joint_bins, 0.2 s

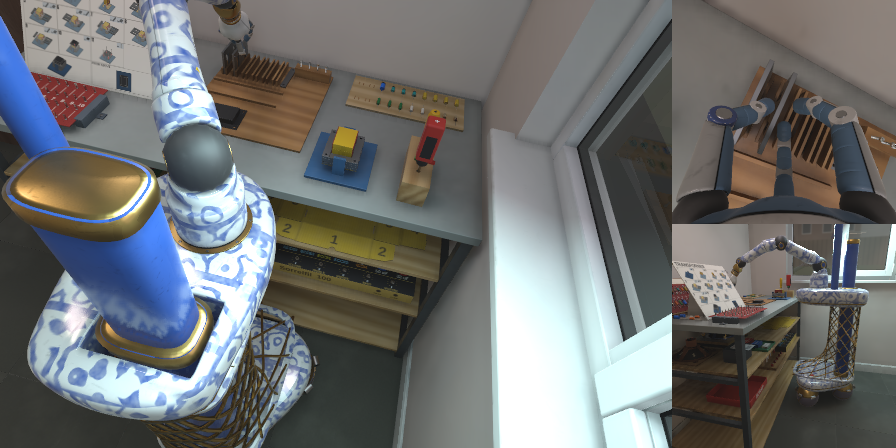R joints -37 61 -36 66 46 28 85, 765 215 959, 58 9 -81, -1 -99 -12, 26, tips 0 -21 147, 18 10 146, -18 11 147. Torso joints 584. Base. Camera -395 -291 1628, 62 6 -78, 22 -97 10

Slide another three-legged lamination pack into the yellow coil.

130 131 133 130 130 122 125 47 128 128 128 128 128 128 128 128 128 128 128 128 128
